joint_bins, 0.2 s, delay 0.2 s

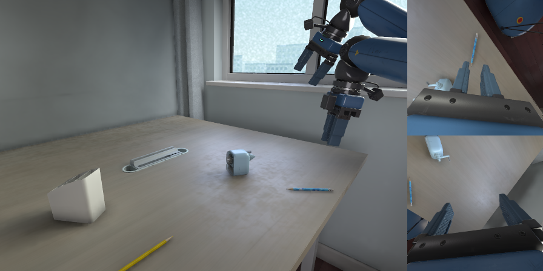R joints -2 2 123 0 -95 123, 520 -199 324, 50 2 -87, 75 -52 42, 94. L joints -47 7 92 -8 -99 88, 375 -54 160, 10 10 -99, -67 74 0, 26. Torso joints 811. Camera 195 600 355, 69 -66 -29, -70 -72 -1

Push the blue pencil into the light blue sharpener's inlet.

128 126 127 128 131 128 255 128 128 126 128 130 129 70 113
